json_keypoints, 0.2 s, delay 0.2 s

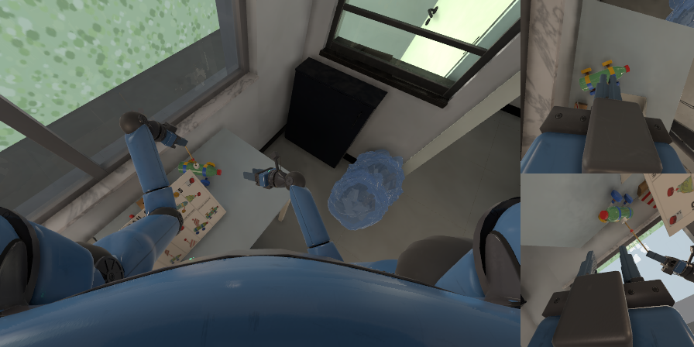R 492 34 211, 45 72 -53, -56 69 46, 44. L 602 314 293, 37 -29 -88, -63 -78 0, 4. Base. Camera 95 -1 941, 48 -1 -88, -2 -100 0
{"right": {"points": [438.1, -53.2, 274.5, 509.5, 11.7, 196.4, 473.8, 55.3, 225.9]}, "left": {"points": [557.8, 349.0, 399.0, 594.2, 304.2, 293.0, 609.5, 323.1, 293.1]}, "base": [0.0, 0.0, 0.000]}

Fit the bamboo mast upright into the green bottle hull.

{"right": {"points": [438.1, -53.2, 274.5, 509.5, 11.6, 196.4, 473.8, 55.3, 225.9]}, "left": {"points": [558.4, 349.1, 389.1, 596.1, 306.1, 283.2, 608.8, 321.6, 283.2]}, "base": [-0.1, 0.1, 0.000]}
